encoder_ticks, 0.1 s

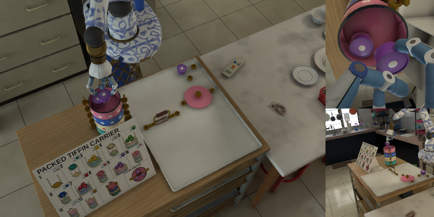R joints 23 12 -12 106 6 49 -12, 451 -246 277, 20 -9 -98, 88 -42 22, 48, tips 0 29 102, 30 15 147, -30 16 147. Torso joints 581. Base. Camera 1308 -420 1419, -49 25 -84, 46 89 -1
2308,2187,1911,3258,2122,2611,1907,48,0,29,102,30,15,147,-30,16,147,581,0,0,2048

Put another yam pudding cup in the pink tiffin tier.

2324,2218,1913,3258,2138,2574,1865,33,0,29,102,11,13,142,-12,15,142,581,0,0,2048
